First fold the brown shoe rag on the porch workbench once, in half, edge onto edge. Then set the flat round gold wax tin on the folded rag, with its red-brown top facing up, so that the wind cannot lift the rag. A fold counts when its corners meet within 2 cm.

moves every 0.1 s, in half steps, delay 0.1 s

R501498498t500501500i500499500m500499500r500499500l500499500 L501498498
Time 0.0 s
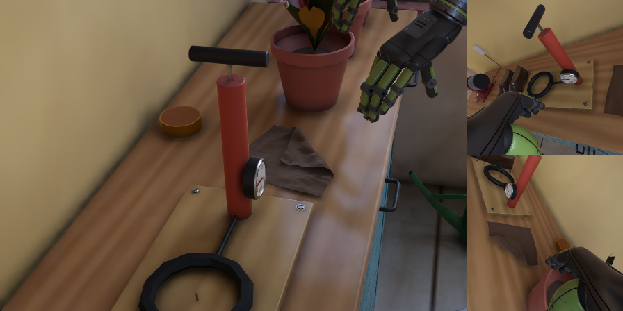C534 R561622539499600500406499465096t515488623i521606624m504606625r487607622l472604602e647576590 L556618451501600500594499535096t515512623i521394624m504394625r487393622l472396602e601568384

R504496489t500512501i500488501m500488500r500488500l500491505
R509492473504498498500t500512501i500486501l500492504
R506474457504500493500t500514501i500487500m500488500r500489500
R496452447500504488500t500513500i500488500m500488500r500488500l501489503
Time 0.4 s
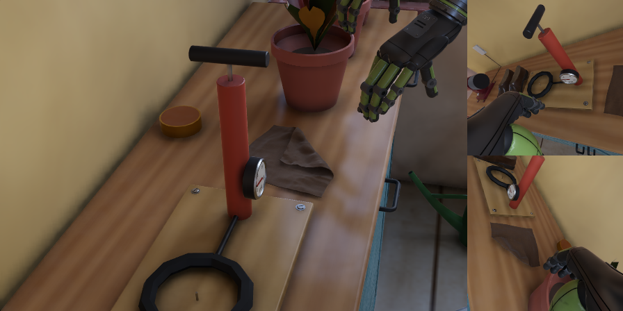C534 R562620536501600502406501465080t515499624i521593625m504595625r487596622l472596607e645575590 L556618451501600500594499535096t515512623i521394624m504394625r487393622l472396602e601568385

R481436448497514489500t500513500i500488500m500488500r500488500l500487502
R469432457494524494500t500512500i500488500m500488500r500489500l500488501
R458448460493530501500t500511500i500488500m500488500r500488500l500493499
R449476457492530507500t500510500i500490500m500488500r500488500l500492499e385544487
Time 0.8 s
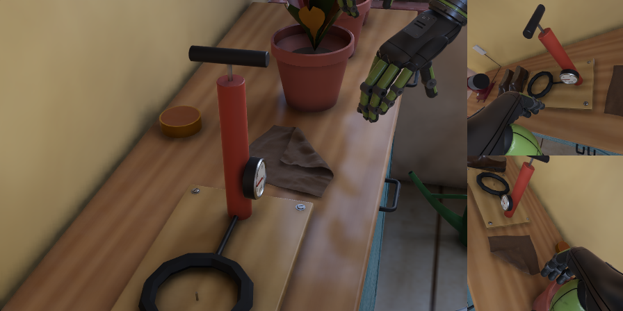C534 R557607525506600498403506477049t515515625i521578625m504580625r488581622l473580610e625576591 L555618451501600500594499535096t515512623i521394624m504394625r487393622l472396602e601568385

R448502461492524509500t500508500i500495500m500495500r500495500l500497500e385580483
R457518471494518510500t500502500i500497500m500495500r500495500l500496500e450518487
R462526474495514509500t500499500i500499500m500499500l500497500e505440491
R466530471497512510500t500505499i500496499m500497499e507418483
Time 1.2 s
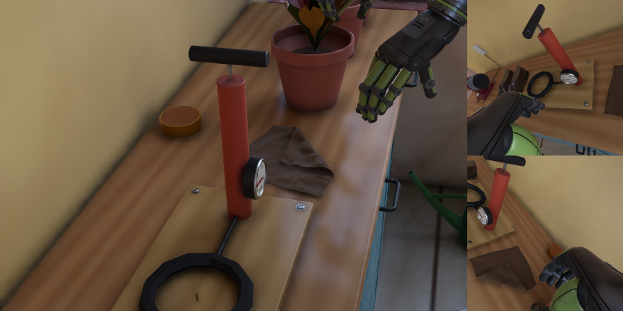C534 R545609518500600492400499495033t515522625i521570625m504571625r488572622l473574609e606584589 L555619451501600500594499535096t515512623i521394624m504394625r487393622l472396602e601568385

R458544465497510510500t500501500i500499500m500499500e483438477 L506498497
R448560461499506511500t500506499i500497500m500498500e462452469
R447570460499502511500t500499500i500502500m500500501e449462464
R450574462500496509500t500499500
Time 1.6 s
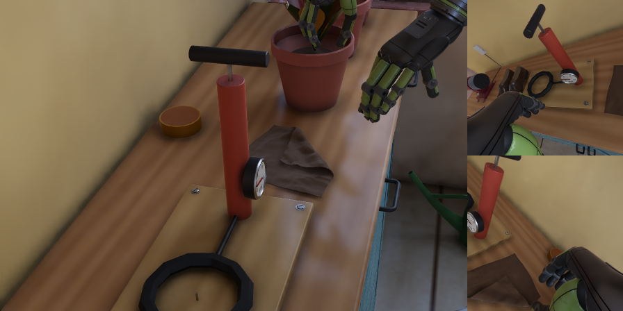C534 R535621511493599490400493501027t515526624i521567625m504569625r488570622l473572609e602569583 L556618451501600500594499535096t515512623i521394624m504394625r487393622l472396602e601569384

R454578464501492507500i500502500
R459580467503490506500m500500499
R462582469504486505500
R463584472505482503500
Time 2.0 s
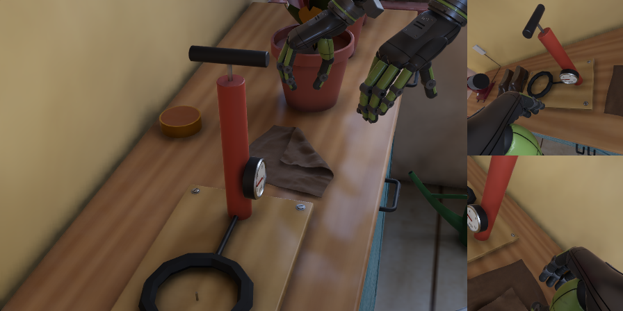C534 R524639504489599491401489496030t515524624i521569625m504569625r488570622l473572609e589565574 L555619451501600500594499535096t515512623i521394624m504394625r487393622l472396602e601568385

R465586476507478499500
R471584479508476498500
R478576483508476498500
R484566488507478495500
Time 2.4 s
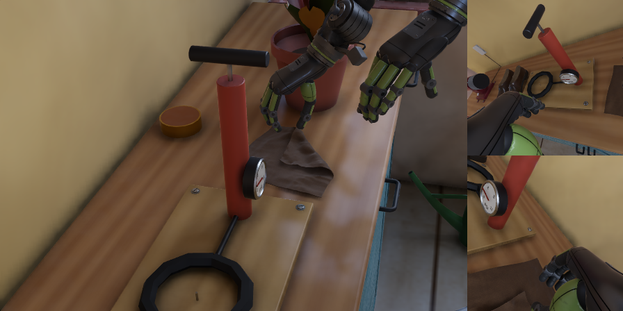C534 R516658499492600495402491480030t515524624i521569625m504569625r488570622l473572609e576568564 L555619451501600500594499535096t515512623i521394624m504394625r487393622l472396602e601568385

R491548492505484496500
R496530495504490498500
R499512497503494499500
hold
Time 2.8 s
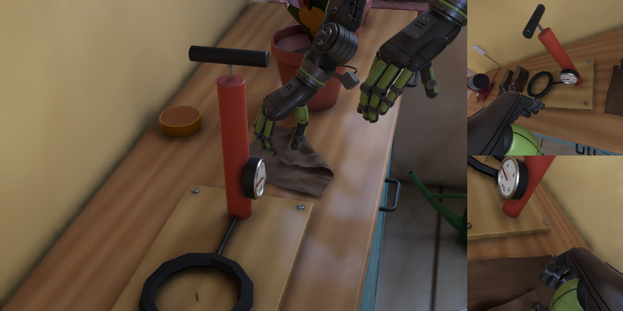C534 R513668498495600498405495470030t515524624i521569625m504569625r488570622l473572609e570572558 L555619451501600500594499535096t515512623i521394624m504394625r487393622l472396602e601568385

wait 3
R504496498
hold
R504496498
hold
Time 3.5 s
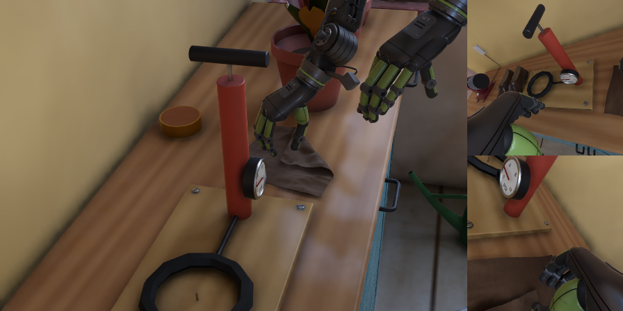C534 R514667498495600499405495469030t515524624i521569625m504569625r488570622l473572609e569572557 L555619451501600500594499535096t515512623i521394624m504394625r487393622l472396602e601568385

R503496499
hold
R503500499
R503504499
R500508500500502500500
R500510500
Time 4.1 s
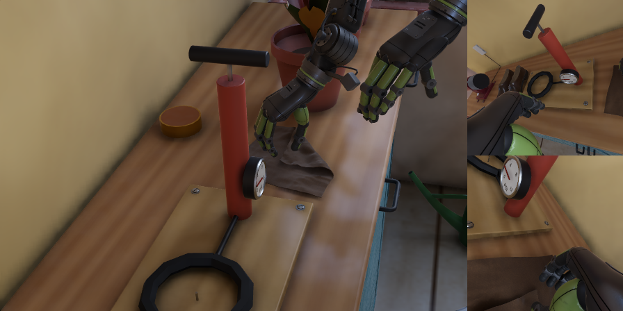C534 R514668498495600499405495469030t515524624i521569625m504569625r488570622l473572609e569573557 L555619451501600500594499535096t515512623i521394624m504394625r487393622l472396602e601568385

R501508498
R503508499
R503508499
R501508498500502500500
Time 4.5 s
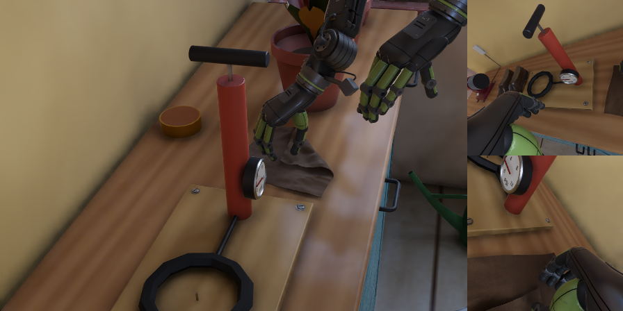C534 R513671498495600499405495470030t515524624i521569625m504569625r488570622l473572609e568575557 L555619451501600500594499535096t515512623i521394624m504394625r487393622l472396602e601568385

R501508498
R502508501
R502508501
R503510499e495504493
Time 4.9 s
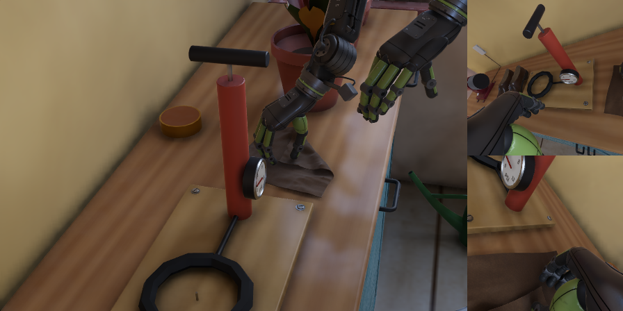C534 R513673498495600499404495471030t515524624i521569625m504569625r488570622l473572609e567577557 L555619451501600500594499535096t515512623i521394624m504394625r487393622l472396602e601568385

R503498499e500498500
Re501504505
hold
hold
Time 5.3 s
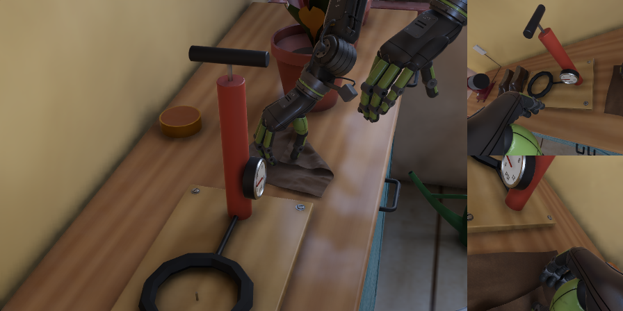C534 R513674498495600499404495471030t515524624i521569625m504569625r488570622l473572609e567577556 L555618451501600500594499535096t515512623i521394624m504394625r487393622l472396602e601568385

hold
hold
R503498499500500500500t500501500
R501500498501500494500
R499500497504500489500
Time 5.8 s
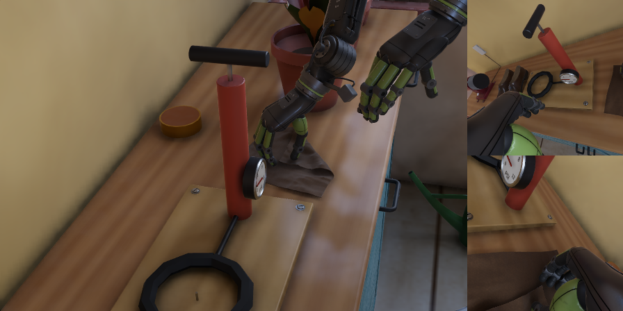C534 R513674498496600499404496471030t515524624i521569625m504569625r488570622l473572609e567577557 L555619451501600500594499535096t515512623i521394624m504394625r487393622l472396602e601568385

hold
R501498498501500498500
hold
hold
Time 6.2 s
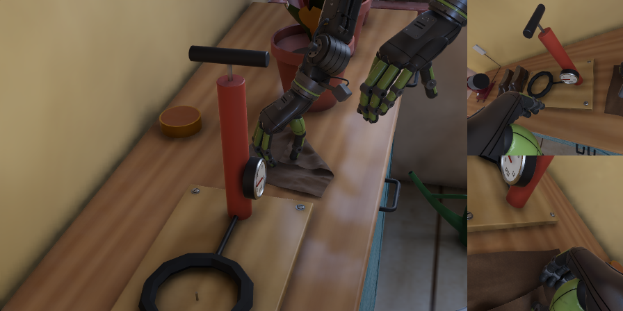C534 R513674498501600500404501471030t515525624i521569625m504569625r488570622l473572609e566573553 L555619451501600500594499535096t515512623i521394624m504394625r487393622l472396602e601568385

hold
hold
R504498500t500504500i500496500m500496500r500494500l500495500
R509498500
R509498500t500504500i500496500m500496500r500494500l500495500
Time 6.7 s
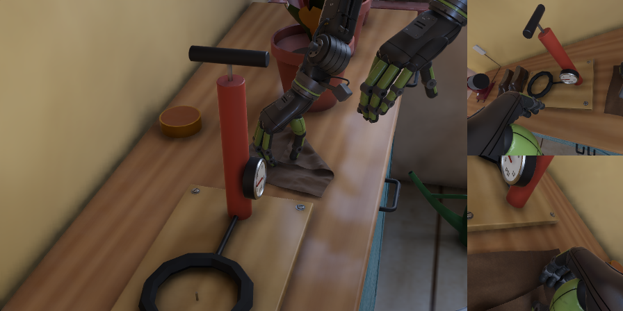C534 R513674498501600500404501471026t515527624i521567625m504567625r488567622l473569609e566574553 L555618451501600500594499535096t515512623i521394624m504394625r487393622l472396602e601568385

R509498500t500503500i500496500m500496500r500494500l500495500
R508498502t500503500i500496500m500496500r500494500l500495500
R506498501t500503500i500496500m500496500r500494500l500495500
R507498499t500503500i500496500m500496500r500494500l500495500
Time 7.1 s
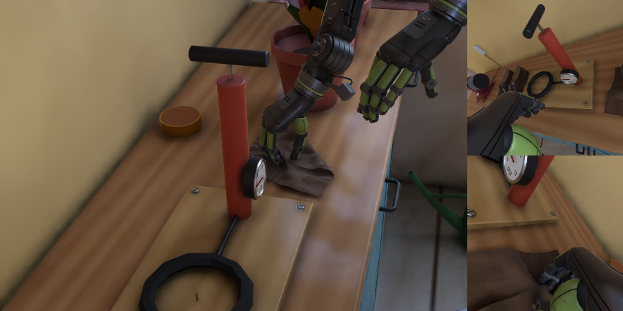C534 R515674499501600500404501471016t515531624i521562625m504562625r488558622l472562609e567574554 L555618451501600500594499535096t515512623i521394624m504394625r487393622l472396602e601568385

R509498500t500503500i500496500m500496500r500494500l500495500
R509498500t500503500i500496500m500496500r500494500l500495500
R509498500t500503500i500495500m500496500r500494499l500494500
R509498500t500503500i500495500m500496500r500494499l500494500
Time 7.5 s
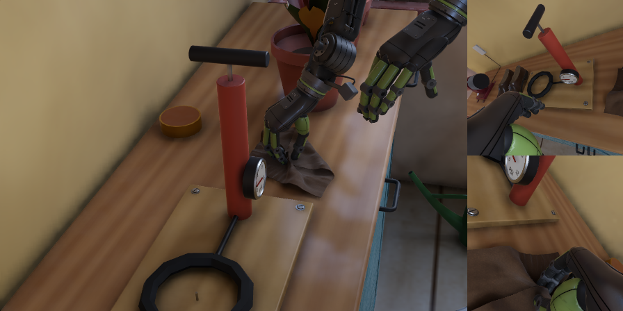C534 R516674499501600500404501471006t515535624i521557625m504557625r487551622l472556609e567574555 L555619451501600500594499535096t515512623i521394624m504394625r487393622l472396602e601568385

R508498502t500503500i500495500m500496500l500494500
Rt500503500i500495500m500496500r500498500l500495500
Rt500498500i500495499m500495500
Ri500494499m500495500
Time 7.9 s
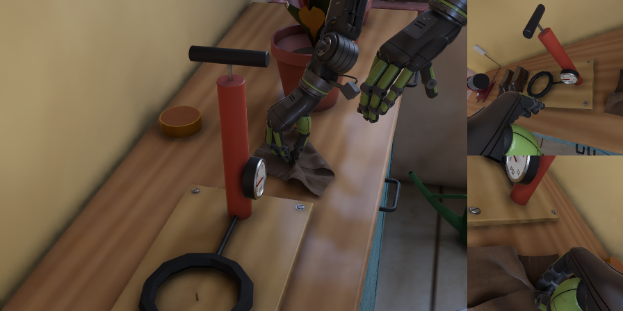C534 R517674499501600500404501471001t515537624i521553626m504553625r487547621l472549610e568574556 L555618451501600500594499535096t515512623i521394624m504394625r487393622l472396602e601568385

Rm500495500
Rt500505499i500498499m500500499
Rt501514496i499495497m500499498
Rt502521493i499491496m500497497
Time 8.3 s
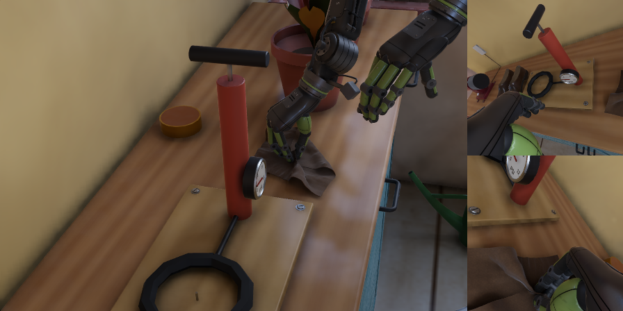C534 R517674499501600500404501471000t515535624i521550625m504550625r487547621l472549610e568574556 L555619451501600500594499535096t515512623i521394624m504394625r487393622l472396602e601568385

Rt502522492i499489495m501495497
hold
hold
R499498497
R498498496t501515494i498493497m499498498r500504501l500504500
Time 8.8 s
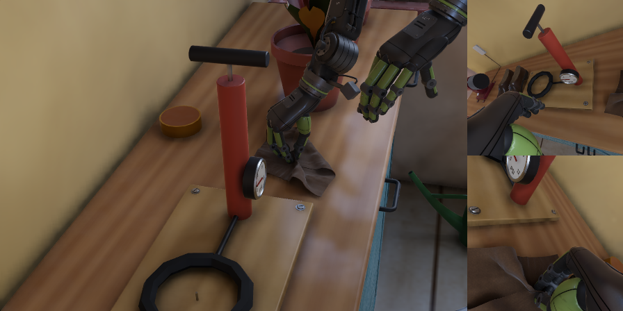C534 R517674499501600500404501471000t516537624i522551625m505551625r487547621l472549610e568574556 L555618451501600500594499535096t515512623i521394624m504394625r487393622l472396602e601568385

R495498497t500501498i499505500m499508500r500511501l498514501
R495498497t499488500i499516500m500515500r499520500l499520501
R497500498t499483501i499519500m500518500r500521500l501520500
R498498496i499519499r500514499l502512499
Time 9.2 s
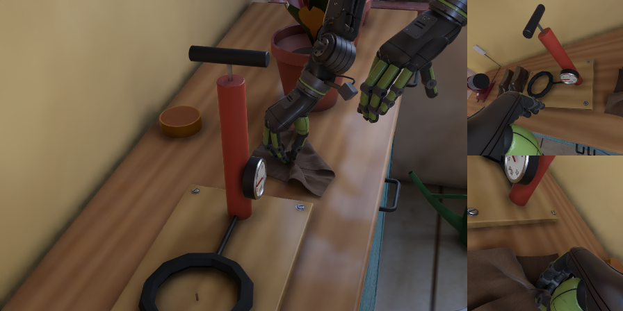C534 R516674499501600500404501471007t516536623i521557625m504559625r487558622l470561611e567574555 L555619451501600500594499535096t515512623i521394624m504394625r487393622l472396602e601568385

R497498498i499514499l501506499
R497500498
R497498498i500499501
R497498498i501496501m500501501
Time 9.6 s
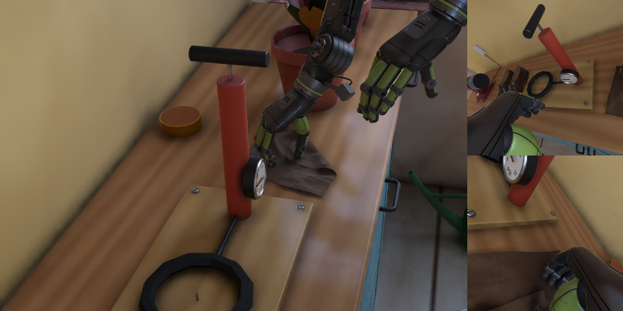C534 R514674498501600500404501471037t515521624i520576624m504571625r487572621l472574610e567574554 L555618451501600500594499535096t515512623i521394624m504394625r487393622l472396602e601568385

R495498497t501503500i501501501r500498500l501498500
R498498496t501508499i500501500m500499500
R499500497t501512498i500499500m500498500r500498500l500497500
Rt501508499r500498500
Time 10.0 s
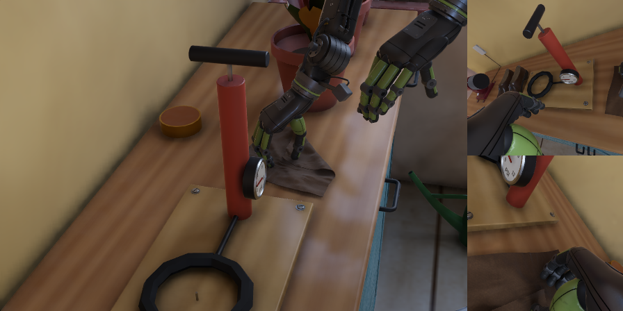C534 R513674498501600500404501471034t515524624i521575625m504571625r487570621l473573610e566574553 L555618451501600500594499535096t515512623i521394624m504394625r487393622l472396602e601568385

Rt500503500i500499500l500498500
Rm500499500r500498500l500498500
Rt499498500m500499500r500498500l500498500
hold
R503498499t500498500r500498500l500499500
R504494500t500498501
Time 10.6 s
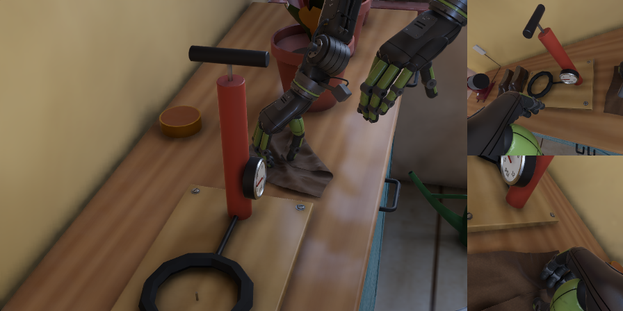C534 R513674498501600500404501471026t515530623i521573625m504568625r487567621l472569610e566574553 L555619451501600500594499535096t515512623i521394624m504394625r487393622l472396602e601568385

R504490500
R506486501
R509488500t500494500i500498500m500504500r500507500l500506500
Rt500494500
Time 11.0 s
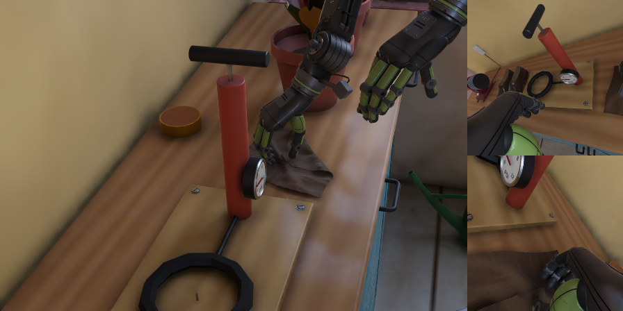C534 R514672498501600500404501471028t515528624i521573625m504568625r487566621l472569610e567573553 L555619451501600500594499535096t515512623i521394624m504394625r487393622l472396602e601568385

R503494499
hold
hold
R504498500t500505500i500496500m500496500r500496500l500496500
R506498501
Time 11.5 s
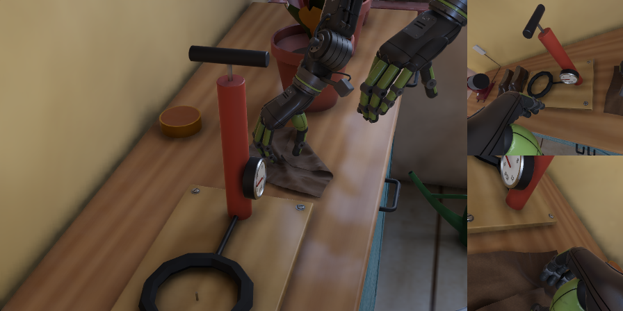C534 R514672498501600500404501471035t515522624i521571625m504572625r487573621l472574610e567572554 L555619451501600500594499535096t515512623i521394624m504394625r487393622l472396602e601568385

R506498501t500505500i500496500m500496500r500496500l500495500
R507498499t500504500i500496500m500496500r500496500l501495500
R507498499t500504500i500496500m500496500r500496500l501494500
R507498499t500504500i500496500m500496500r500496500l500494500
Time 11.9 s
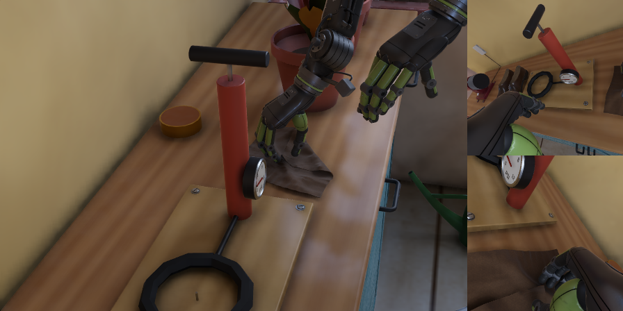C534 R515672499501600500404501471024t515528624i521566625m504567625r487568621l472569610e567572554 L555618451501600500594499535096t515512623i521394624m504394625r487393622l472396602e601568385

R506498501t500503500i500496500m500496500r500496500l500494500
R506498501t500503500i500496500m500496500r500496500l500494500
R506498501t500504500i500496500m500496500r500496500l500494500
R507498499t500504500i500496500m500496500r500496500l500494500
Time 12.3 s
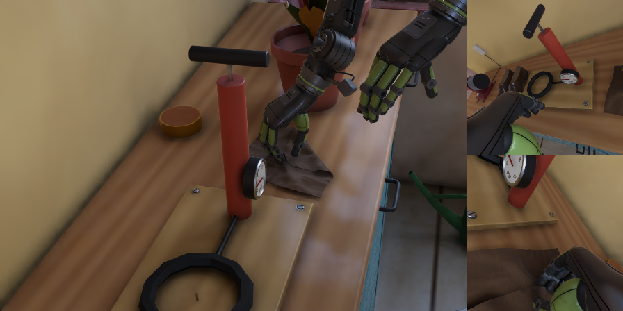C534 R516672499501600500404501471014t515532624i521561625m504562625r487562621l472561610e568573555 L555619451501600500594499535096t515512623i521394624m504394625r487393622l472396602e601568385

Rt500504500i500496500m500496500r500496500l500494500
Rt500504500i500496500m500495500r500496500l500494499
Rt500504500i500495500m500495500r500496500l500494499
Rt500504500i500495500m500495500r500496500
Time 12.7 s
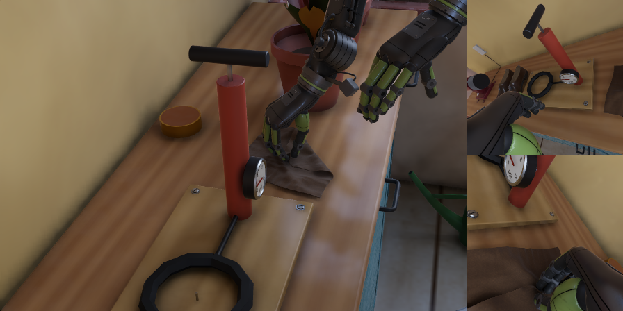C534 R516672499501600500404501471004t515537624i521556625m504557625r487557621l472553609e568573556 L555618451501600500594499535096t515512623i521394624m504394625r487393622l472396602e601568385

Rt500504500i500495500m500495500r500495500
Rt500505500i500495499m500495500r500495500
Rt500506500i500494499m500495500r500495500
Rt500507499i500494498m500496500r500495500
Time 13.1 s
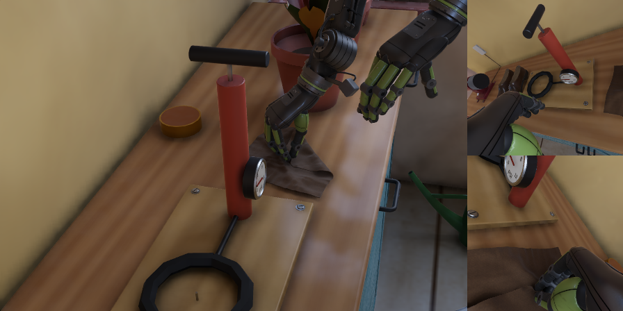C534 R516672499501600500404501471000t515540625i521553626m504550626r487551621l472549609e568573555 L555619451501600500594499535096t515512623i521394624m504394625r487393622l472396602e601568385

Rt500506499i500496499m500499500
Rt501513495i499492497m500497498
R504494500t502520492i498488495m501495497
R509486500t503523490i498486494m501494497
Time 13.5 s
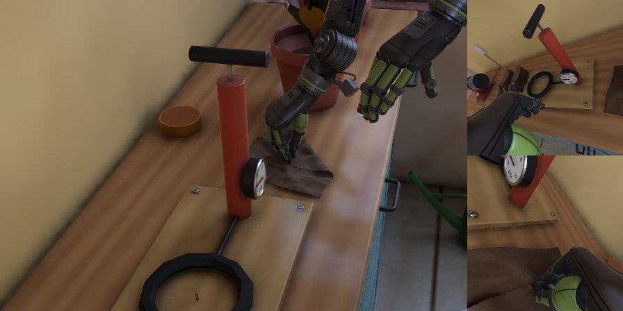C534 R516672499501600500404501471000t515542625i522552626m504548626r487547621l472549609e568573555 L555619451501600500594499535096t515512623i521394624m504394625r487393622l472396602e601568385

R514478503
R516474504
R514478503
R509488500
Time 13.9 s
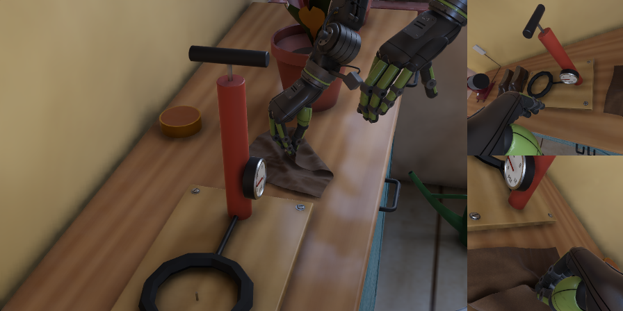C534 R518669500501600500404501471000t514545624i520552626m504548626r487547621l472549609e570570558 L555619451501600500594499535096t515512623i521394624m504394625r487393622l472396602e601568385

hold
hold
hold
R513484501
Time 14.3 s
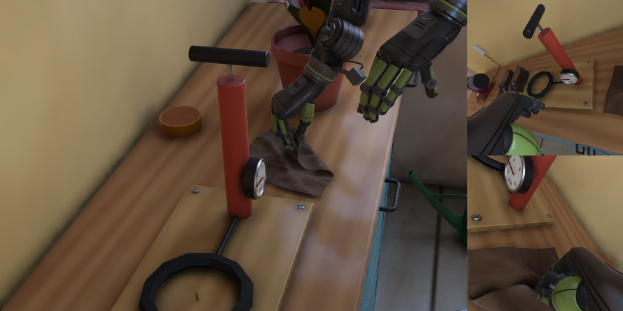C534 R519667500501600500404501471000t514545624i520552626m504548626r487547621l472549609e571570558 L555619451501600500594499535096t515512623i521394624m504394625r487393622l472396602e601568385

R527472506
R535466511499500502500
R541468512
R549474512e534492533
